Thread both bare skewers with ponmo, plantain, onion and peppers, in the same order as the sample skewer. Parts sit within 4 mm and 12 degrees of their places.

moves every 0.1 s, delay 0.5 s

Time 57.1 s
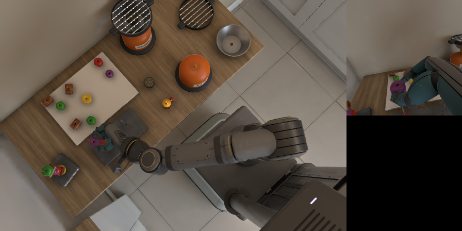C580 R447723273423560480475500597014t512519605i513553605m505538553e564671269

R501511501
R500515501
R500519501
R500527501
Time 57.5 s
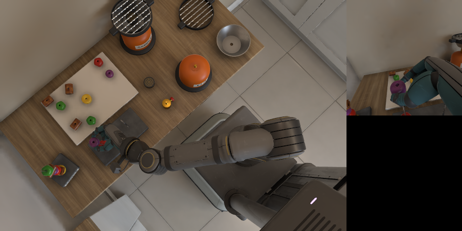C580 R446725273423560480475500597014t512519605i513553605m505538553e563671270

R500534501
R500541501
R500544501
R501539501
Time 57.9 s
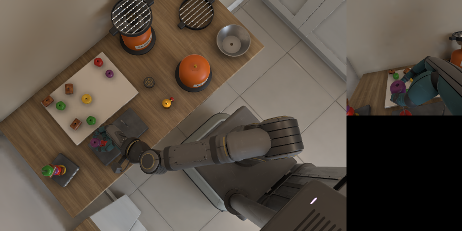C580 R447728273423560480475500597014t512519605i513553605m505538553e562671270

R501530501
R501520501
R501513501
R500507501
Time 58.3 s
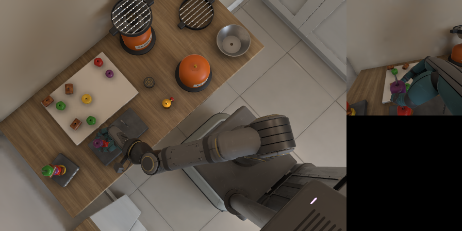C580 R446739273423560480475500597014t512519605i513553605m505538553e555672271

hold
hold
hold
Rt501509498i501492498
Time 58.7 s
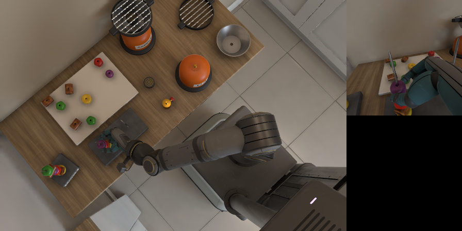C580 R446748273423560480475500597014t512519605i513553605m505538553e550673272

R500501501t500503499i500497499
R501500501t500499500i500501500
R501499501t500499500i500501500
R502495501t500498500i500502500
R504489500t500498500i500502500
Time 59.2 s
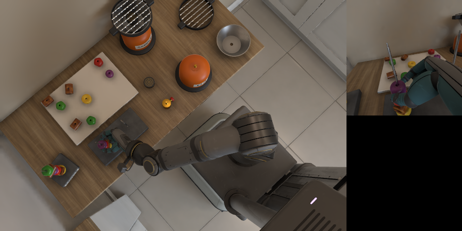C580 R446749273423560480475500597014t513519605i513553605m505538553e549673272

R507478499t500495500i500507500m500500501
R510466500t500491500i500512500m500499505
R512454504t500487500i500516500m500500505
R513445511t500486500i500516500m500500505
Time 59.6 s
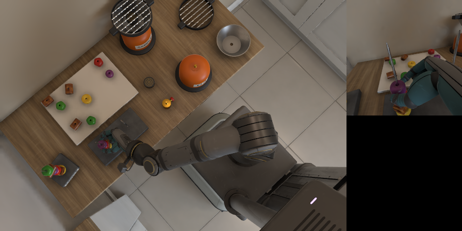C580 R447749273423560480475500597016t513517605i513555606m505538553e549673272

R508446525500500501500t500491500m500500505
R501453539t500496500
R490470553499500502500
R482487561m500500501
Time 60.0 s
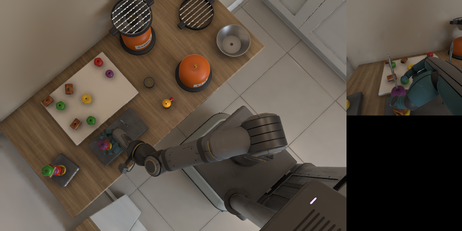C580 R448743272423560480475500597027t513511605i512565606m505537556e554672271

R477503563499501502500m500500501
R474515562500501502500
R474523558500501502500
R474527554500501502500
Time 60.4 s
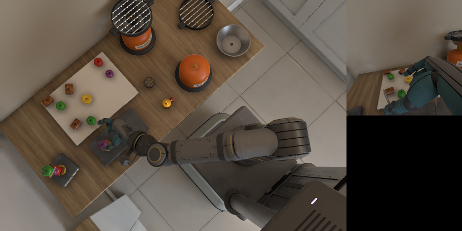C580 R450727281422560480475500597045t513500605i512578606m505537561e567670269

R473531549499501502500
R472535547499501503500
R470540544
R469544542500501503500
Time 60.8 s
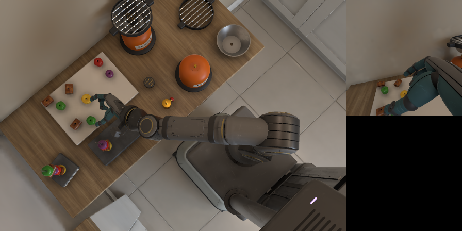C580 R444728297421558480476500597045t513500605i512578606m505537562e561671272

R470547537
R471547532500501502500
R476541523
R482531515
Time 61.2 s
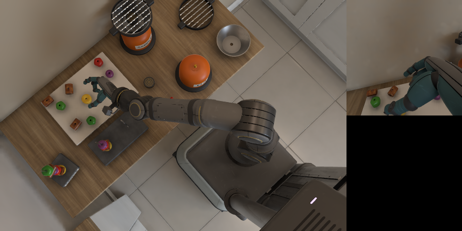C580 R435739314420556481477500597045t513500605i512578606m505537562e546675282

R490519508
hold
hold
hold
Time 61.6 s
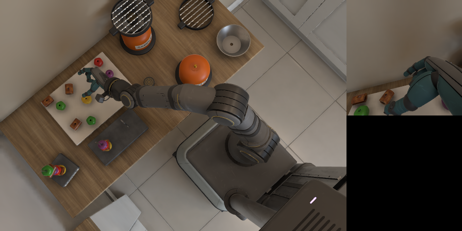C580 R426753325419555481477500597045t513500605i512578606m505537562e534685293

hold
R490502497t500501500i500499500
R480505494499500500500t500503500i500497500
R473511492
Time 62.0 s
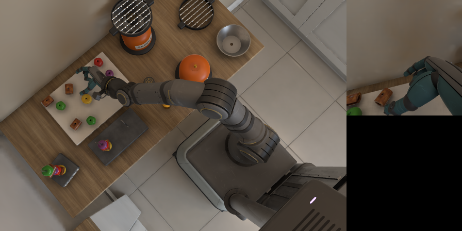C580 R423758326418555481477500597045t513500605i512578606m505537562e530688296

R472515492t500503500i500497500
R476519494t500503500i500497500
R482521495t500503500i500497500
R488519497t500503500i500497500
R493516499t500503500i500497500
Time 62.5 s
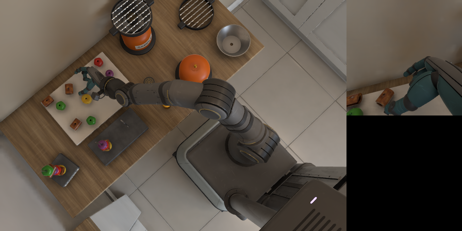C580 R421758326418555481478500597043t513501605i512577606m505537562e529690295

R497511500t500503500i500497500
Rt500503500i500497500
Rt500503500i500497500
Rt500503500i500496500
